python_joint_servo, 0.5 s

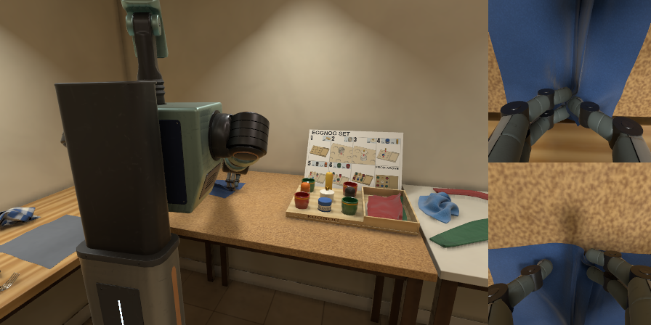R joints 57 -19 40 -8 -98 -157, 647 -36 21, -1 4 -100, -99 14 2, 38, tips 0 -28 145, 12 27 146, -12 27 146. L joints 60 -8 42 -4 -102 -2, 678 154 47, 1 0 -100, -99 14 -1, 0, tips 0 7 143, 12 -6 145, -12 -6 145. Torso joints 630. Base. Camera -596 -389 510, 93 23 -28, 23 -97 -2
right.servo_j([0.998, -0.337, 0.698, -0.141, -1.715, -2.736])
right.gripper.move(0.038)
right.move_thumb(0.000, -0.028, 0.145)
right.move_index(0.012, 0.027, 0.146)
right.move_middle(-0.012, 0.027, 0.146)
left.servo_j([1.047, -0.147, 0.732, -0.075, -1.773, -0.031])
left.gripper.move(0.000)
left.move_thumb(0.000, 0.007, 0.143)
left.move_index(0.012, -0.006, 0.145)
left.move_middle(-0.012, -0.006, 0.145)
torso.move(0.630)
base.move(0.000, 0.000, 0.000)

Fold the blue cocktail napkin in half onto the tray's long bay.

right.gripper.move(0.039)
right.move_thumb(0.000, -0.029, 0.146)
left.servo_j([1.062, -0.146, 0.741, -0.074, -1.798, -0.031])
left.move_thumb(0.000, 0.003, 0.142)
left.move_index(0.012, -0.002, 0.144)
left.move_middle(-0.012, -0.003, 0.144)
